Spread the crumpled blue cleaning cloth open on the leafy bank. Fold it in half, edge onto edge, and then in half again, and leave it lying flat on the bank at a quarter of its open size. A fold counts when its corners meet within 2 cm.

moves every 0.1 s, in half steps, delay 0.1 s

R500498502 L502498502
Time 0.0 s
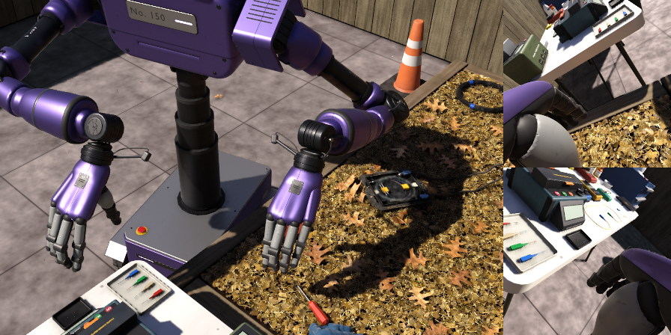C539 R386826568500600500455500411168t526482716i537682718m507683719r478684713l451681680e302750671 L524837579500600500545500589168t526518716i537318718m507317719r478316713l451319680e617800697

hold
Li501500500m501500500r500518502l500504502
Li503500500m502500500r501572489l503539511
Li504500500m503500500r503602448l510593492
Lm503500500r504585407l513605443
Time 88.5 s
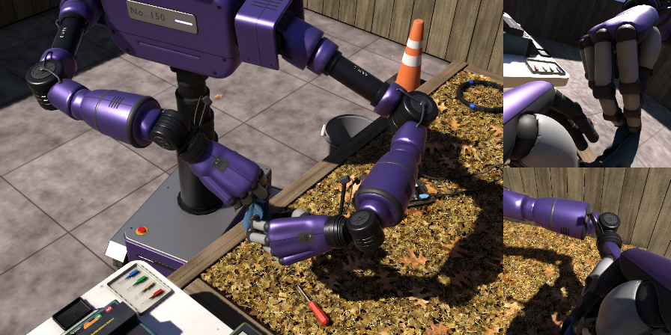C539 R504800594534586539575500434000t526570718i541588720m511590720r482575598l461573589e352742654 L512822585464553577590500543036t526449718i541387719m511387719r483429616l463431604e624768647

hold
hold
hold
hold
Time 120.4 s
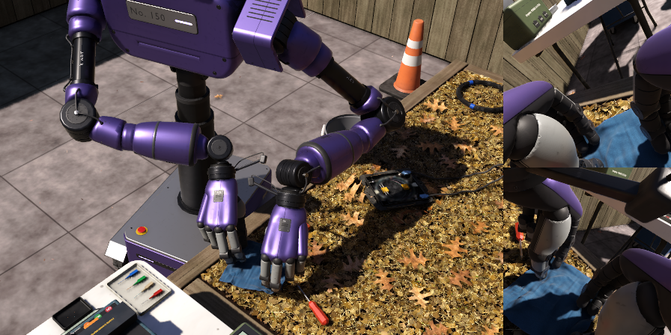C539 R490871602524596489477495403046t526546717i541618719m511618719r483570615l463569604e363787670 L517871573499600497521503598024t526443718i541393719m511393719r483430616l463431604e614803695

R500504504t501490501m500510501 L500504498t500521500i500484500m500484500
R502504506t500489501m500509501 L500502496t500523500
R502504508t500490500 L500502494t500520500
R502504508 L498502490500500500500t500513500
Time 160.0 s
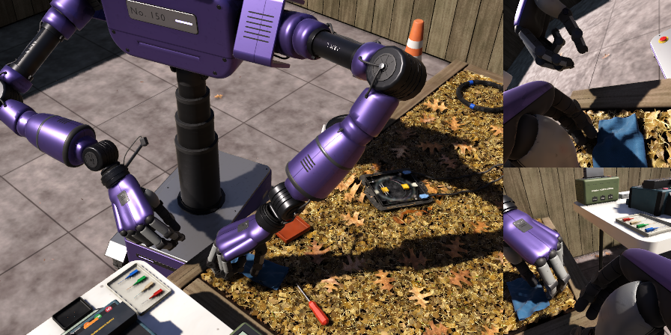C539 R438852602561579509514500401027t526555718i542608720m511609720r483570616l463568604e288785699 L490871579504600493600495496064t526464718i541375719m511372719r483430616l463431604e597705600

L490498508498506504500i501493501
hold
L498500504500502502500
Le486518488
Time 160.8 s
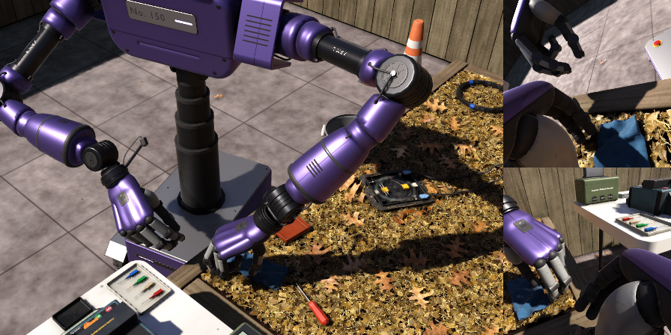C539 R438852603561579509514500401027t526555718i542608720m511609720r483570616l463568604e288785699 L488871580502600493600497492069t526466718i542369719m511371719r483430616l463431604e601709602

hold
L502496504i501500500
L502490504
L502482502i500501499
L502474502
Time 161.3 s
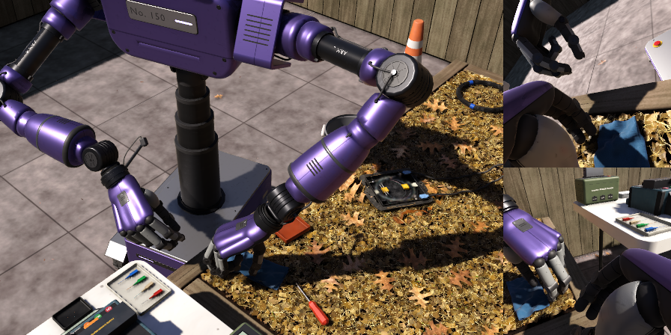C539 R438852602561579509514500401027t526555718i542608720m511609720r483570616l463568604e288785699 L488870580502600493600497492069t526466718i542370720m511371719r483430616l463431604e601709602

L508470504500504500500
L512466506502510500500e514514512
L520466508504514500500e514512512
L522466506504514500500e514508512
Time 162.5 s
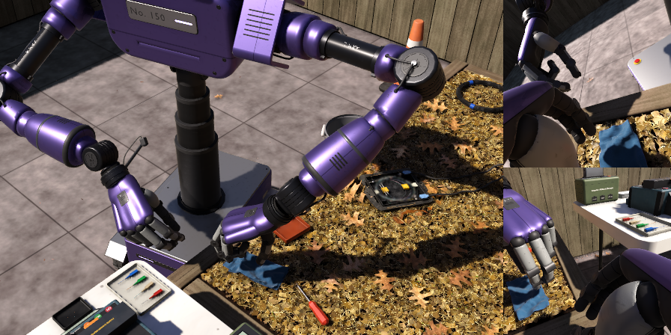C539 R438852602561579509514500401027t526555718i542608720m511609720r483570616l463568604e288785699 L495857582499600497597500474069t526466718i542371719m511371719r483430616l463431604e614712614

L504498504500502500500t500496500i500503500m500504500
L508500504500504500500t500488500i500511500m500512500
L512506506500508500500i500511500
L514510510502510500500t500499500i499500500m500501500e470496468
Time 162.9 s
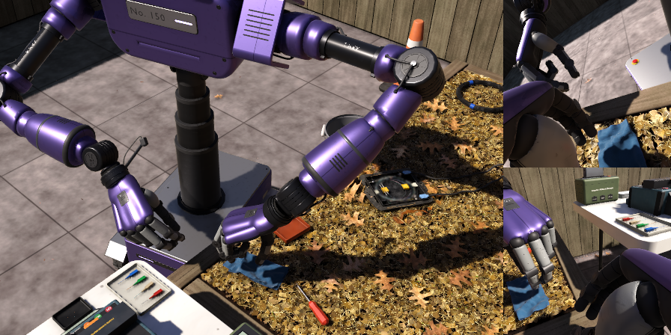C539 R438852602561579509514500401027t526555718i542608720m511609720r483570616l463568604e288785699 L495858582499600497596500472053t526458718i542378719m511379719r483430616l463431604e613712614

L518512512502514498500t500494499i499502500m500502499r500500497l500500497e464490462
L520514510502516498500t500500499i500501500m500501500r500500499l501500500e464492462
L520516512502516498500t501493499i500506499m500506499r500500498l501500498e464498462
L520518510502514498500t501490498i500507499m500507499r500500495l501499496e466500464
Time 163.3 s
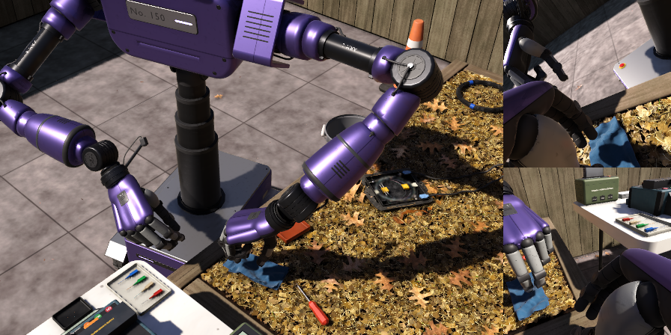C539 R438852603561579509514500401027t526555718i542608720m511609720r483570616l463568604e288785699 L499861584499600498592500461046t526453717i541381719m511382719r483430614l463431603e611712612

L518516508502512498500t501486498i499507499m500507498e462500462
L516518510502512498500t499503501i500498501m500498501r500500503l500501503e460496460
L512524508500508498500t499509502i501496501r500500504l500502504e454492456
L508524504500504498500m500495502r500500504l500500503
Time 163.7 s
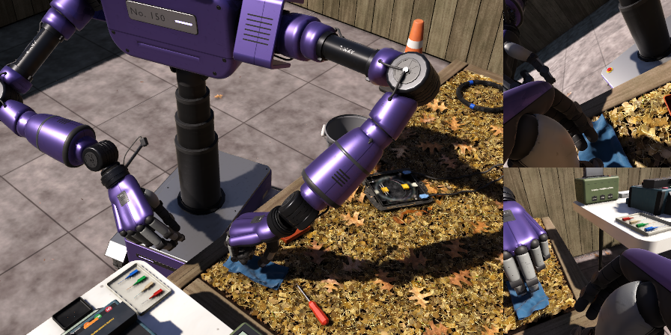C539 R438852603561579509514500401027t526555718i542608720m511609720r483570616l463568604e288786699 L502866586499600500588501452035t527447716i541385719m511386718r483430613l463432602e608712609

L504522504r500500502l500500501
L502520502m500499500
L502514500
L502506500
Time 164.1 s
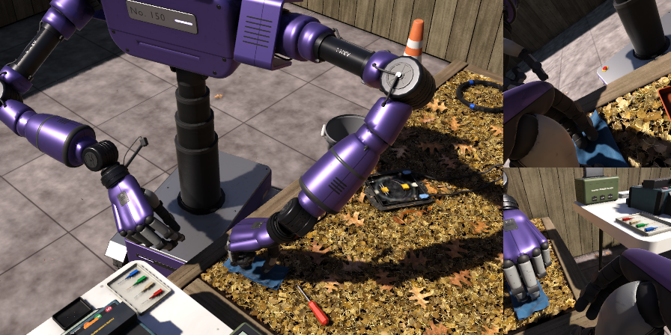C539 R438852602561579509514500401027t526555718i542608720m511609720r483570616l463568604e288785699 L502871586501600501587500452044t526453717i542383719m511383719r483430616l462432604e604712604

hold
hold
hold
Lt500496500i500504500m500505500
hold
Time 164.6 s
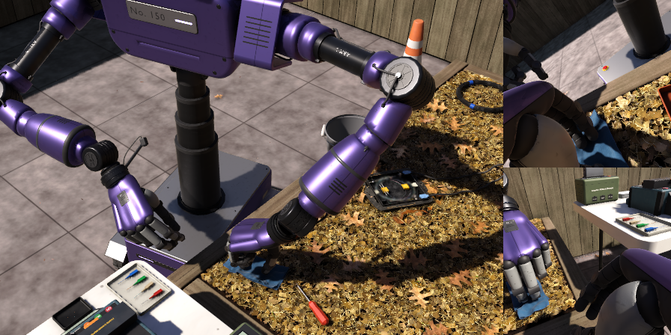C539 R438852603561579509514500401027t526555718i542608720m511609720r483570616l463568604e288785699 L502872586500600500588500452044t526453717i542383719m511383719r483430616l462432604e604713604

Lt500496500i500505500m500505500
Lt500496500i500505500m500505500
Li500505500m500505500
Lt500496500i499505500m500505500
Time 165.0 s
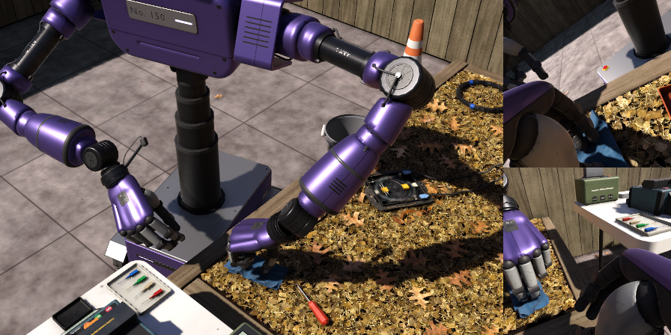C539 R438852603561579509514500401027t526555718i542608720m511609720r483570616l463568604e288785699 L502872586500600500588500452034t527449718i542388719m511390719r483430616l462432604e604713604

Lt500496500i499505500m500505500
Lt500495500i500505500m500505500
Lt500495500i500506500m500505500
Lt500495500i500506500m500505500
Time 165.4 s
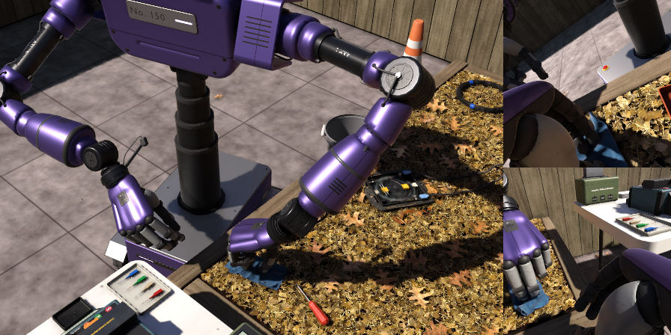C539 R438852603561579509514500401027t526555718i542608720m511609720r483570616l463568604e288785699 L502872586500600500588500452026t527447718i541393720m511396719r483430616l462432604e604713604

Lt499494500i500506500m500505500
Lt500494500i500506500m500505500
Lt500494500i500507500m500505500
Lt500493499i500507499m500505500
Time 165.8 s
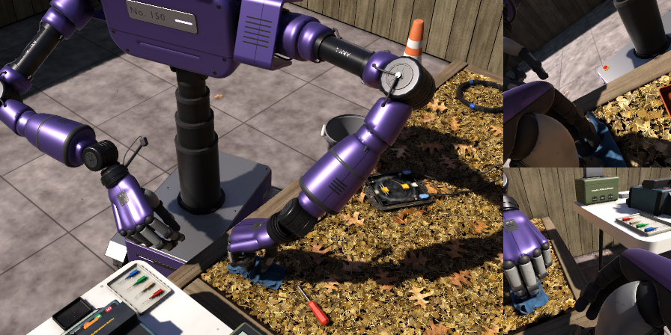C539 R438852603561579509514500401027t526555718i542608720m511609720r483570616l463568604e288785699 L502871586500600500588500452012t526441718i542401720m511403719r483430616l462432604e604713604

Lt500493499i500507499m500505500
Lt500493499i500507499m500505500
Lt500499500m500505500
Lt500499500m500501500
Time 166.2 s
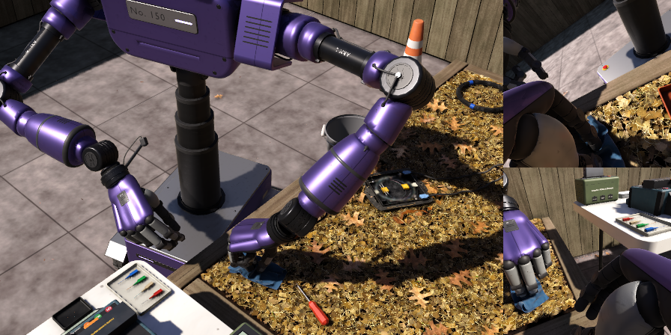C539 R438852603561579509514500401027t526555718i542608720m511609720r483570616l463568604e288785699 L502872586500600500588500452000t526435718i542408719m511409719r483430616l462432604e604712604

Lt500493498i499502499m500503498r500499498l501499499
Lt501486496i498505498m499505497r500500495l501499496
Lt502482494i498507497m499507496r500500495l501499495
Lr500500495l501499496
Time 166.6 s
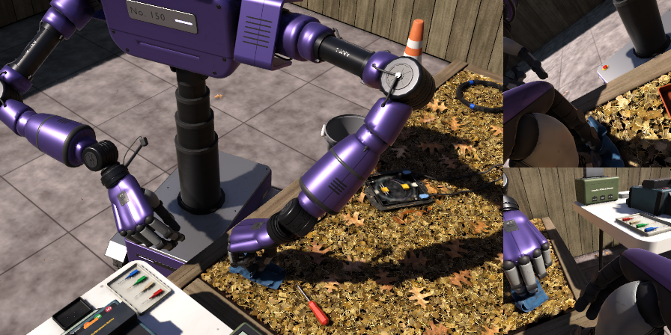C539 R438852603561579509514500401027t526555718i542608720m511609720r483570616l463568604e288785699 L502872586500600500588500452000t526432717i541411719m510412718r483430611l463431600e604713604

Lr500500495l501499496
Lm500506497r500499495l501499496
Lr500499495l501499496
Lr499499495l500499496
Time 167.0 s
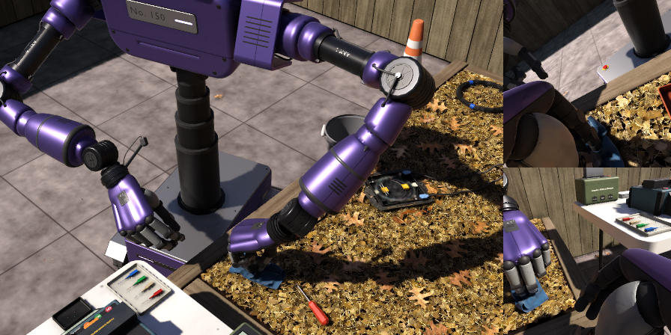C539 R438852603561579509514500401027t526555718i542608720m511609720r483570616l463568604e288785699 L502872586500600500588500452000t527432717i542411719m511412718r483429606l463430596e604713604

Lr499499495l500499496
Lt501484495r499499495l500499496
Lr500498497l500499497
Lr500498498l500498498
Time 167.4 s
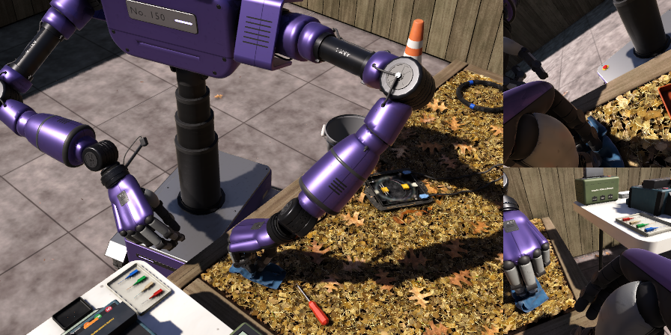C539 R438852603561579509514500401027t526555718i542608720m511609720r483570616l463568604e288785699 L502872586500600500588500452000t527432717i542411719m511412718r483428600l462428590e604713604

Lr500497498l500499499
hold
Lr499498499
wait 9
L504496504
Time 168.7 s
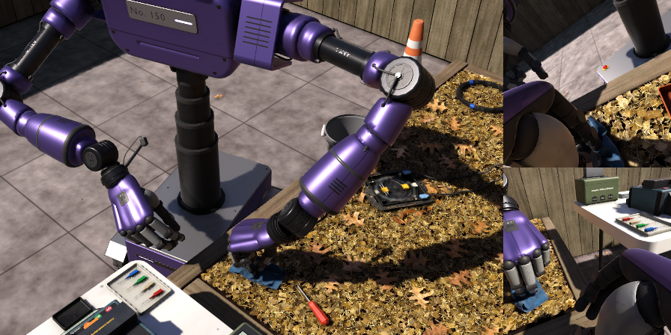C539 R438852603561579509514500401027t526555718i542608720m511609720r483570616l463568604e288785699 L502872586500600500588500452000t527432717i542411719m511412718r482425598l461427589e604713604

L504488504
L504478502
L504468500
L506460500
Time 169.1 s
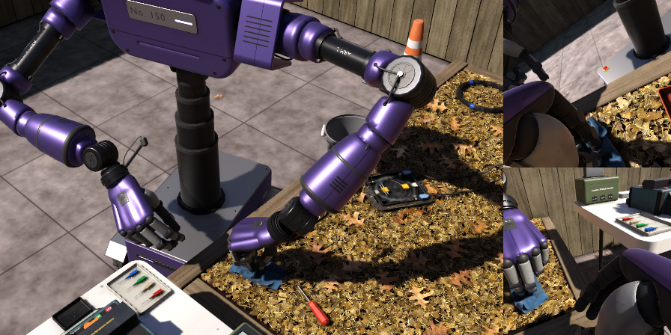C539 R438852602561579509514500401027t526555718i542608720m511609720r483570616l463568604e288785699 L503870586500600500588500452000t527432717i542411719m511412718r482425598l461427589e605712606

L508456500
L508452498
L512454496e496482498
L520456494e496482498
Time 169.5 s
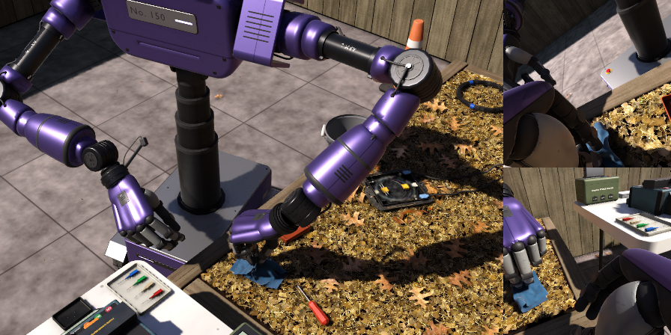C539 R438852603561579509514500401027t526555718i542608720m511609720r483570616l463568604e288785699 L503861585499600499588500452000t527432717i542411719m511412718r482425598l461427589e611711611

L528458490
L534460486
L538462486
L542462484
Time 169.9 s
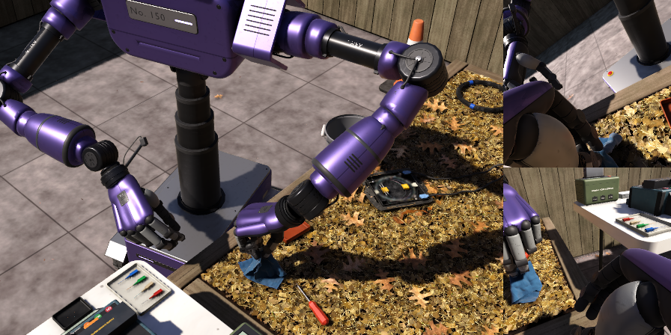C539 R438852603561579509514500401027t526555718i542608720m511609720r483570616l463568604e288785699 L508852583498600499588501452000t527432717i542411719m511412718r482425598l461427589e619713621

L542460484
L540464486502500496500
L536468490
L528476494
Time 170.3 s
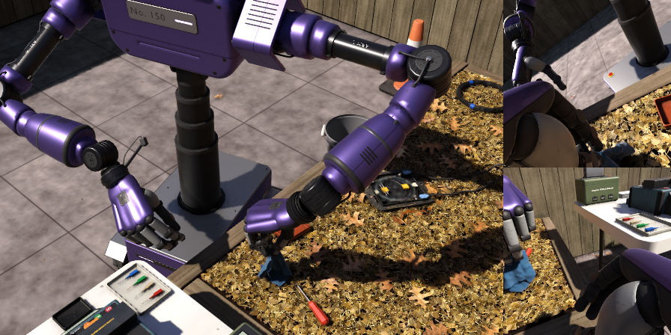C539 R438852603561579509514500401027t526555718i542608720m511609720r483570616l463568604e288785699 L515845579498600499588502452000t527432717i542411719m511412718r482425598l461427589e625720629

L520482500
hold
L510492504
hold
